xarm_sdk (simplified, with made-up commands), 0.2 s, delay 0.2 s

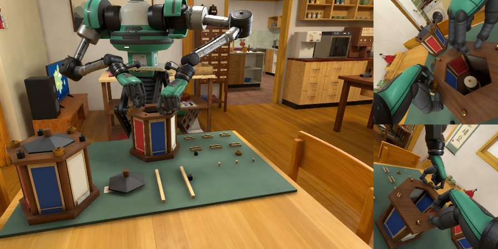R 363 127 213, 15 22 -96, 55 79 27, 16, tips 15 31 125, 24 62 125, 6 62 125, -10 40 66, -21 39 60. L 401 264 189, 0 0 -100, -88 47 0, 19, tips 16 -24 106, 17 -71 107, 7 -45 63, -11 -43 56, -22 -42 51. Base. Camera 1254 513 468, -92 -20 -34, -21 98 0
right.set_servo_cartesian([363.2, 126.7, 213.3, 164.6, -0.1, 145.3])
right.set_gripper_position(137)
right.move_thumb(14.9, 31.4, 124.7)
right.move_index(23.7, 61.9, 125.5)
right.move_middle(6.2, 62.0, 125.4)
right.move_ring(-9.6, 40.5, 66.3)
right.move_little(-20.8, 39.3, 59.8)
left.set_servo_cartesian([401.0, 264.2, 189.1, -179.8, 0.2, -118.0])
left.set_gripper_position(172)
left.move_thumb(16.3, -23.5, 106.1)
left.move_index(16.9, -70.8, 107.0)
left.move_middle(6.5, -45.2, 62.7)
left.move_ring(-10.5, -43.0, 55.6)
left.move_little(-22.2, -41.6, 50.8)
base.move(0.0, 0.0, 0.0)

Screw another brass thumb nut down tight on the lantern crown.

right.set_servo_cartesian([363.9, 126.0, 203.7, 165.2, -0.2, 145.2])
right.set_gripper_position(274)
right.move_thumb(14.9, 16.9, 126.5)
right.move_index(23.8, 62.0, 125.5)
right.move_middle(6.2, 62.1, 125.4)
right.move_ring(-9.7, 40.6, 66.2)
right.move_little(-21.3, 38.8, 59.6)
left.set_servo_cartesian([401.2, 267.5, 182.9, -180.0, 0.4, -78.7])
left.set_gripper_position(196)
left.move_thumb(16.7, -23.4, 106.4)
left.move_index(15.0, -75.6, 110.9)
left.move_middle(6.5, -45.2, 63.4)
left.move_ring(-10.3, -43.2, 55.6)
left.move_little(-21.7, -41.6, 50.9)
base.move(0.0, 0.1, 0.0)
